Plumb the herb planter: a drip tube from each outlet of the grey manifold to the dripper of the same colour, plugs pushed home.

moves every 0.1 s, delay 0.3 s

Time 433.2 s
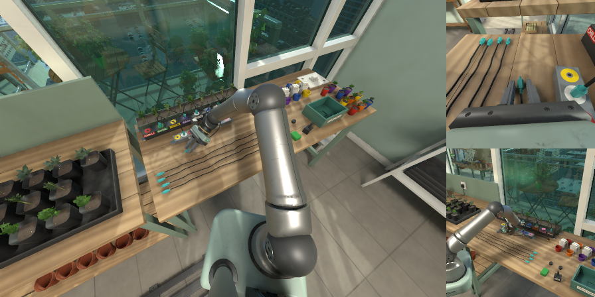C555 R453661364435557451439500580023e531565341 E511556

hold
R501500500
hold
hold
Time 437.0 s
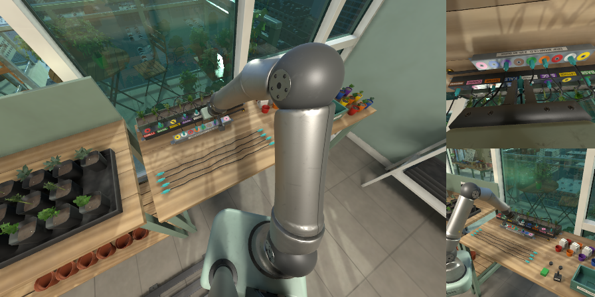C555 R483638400474582551411499455013e531530309 E511556

R497507507
R498502504501500500500
hold
hold
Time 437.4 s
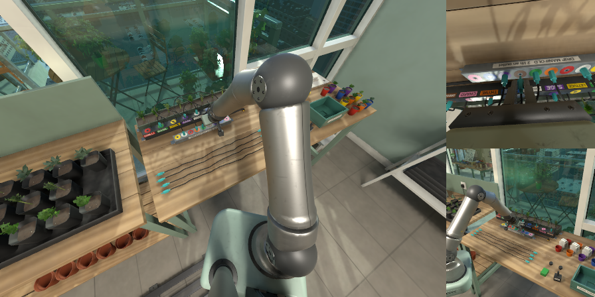C555 R482649403474582551411500455013e526536316 E511556

hold
hold
R501501499
R501503499
R501506499
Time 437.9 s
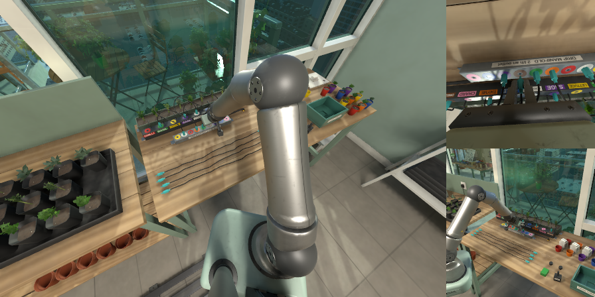C555 R481649404474582552411500455013e525537317 E511556

R500508500
R500511500499500499500
R501514498497500498500
R501519497496500498500
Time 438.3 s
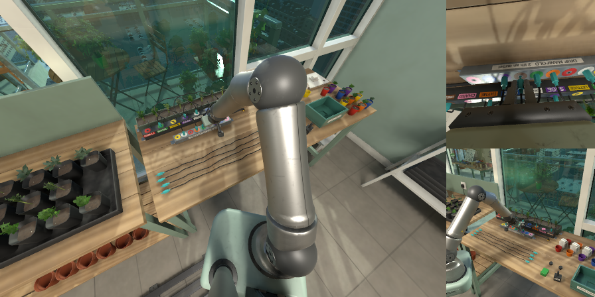C555 R482651404474582552411500455013e525537317 E511556

R501523497495500498500
R502523496
R502518497
R501507498498500499500
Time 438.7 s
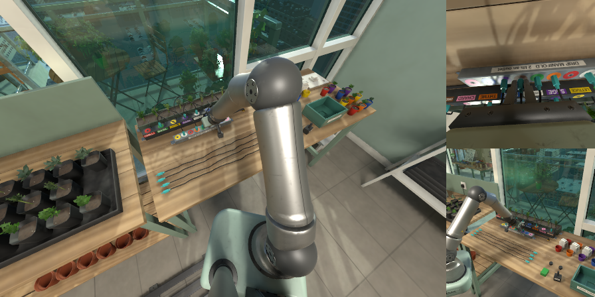C555 R481653404474582552411500455013e524539319 E511556

R500498499501500500500
R500495500
hold
R500495500501500501500
